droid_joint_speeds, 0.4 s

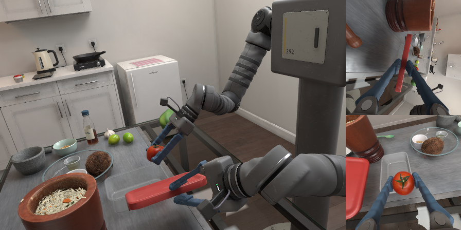R joints 29 6 -38 100 19 -97 -110, 658 -65 115, 77 -4 -64, -5 -100 0, 54. L joints 32 27 -10 80 -126 84 -1, 679 203 155, 45 -75 -48, 5 -51 86, 15. Camera 831 674 546, -30 -88 -37, -92 37 -13

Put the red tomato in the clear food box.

[0.30, -0.05, -0.14, -0.53, -0.01, 0.46, -0.16, 0.58, 0.00, 0.00, 0.00, 0.00, 0.00, 0.00, 0.00, 0.93]
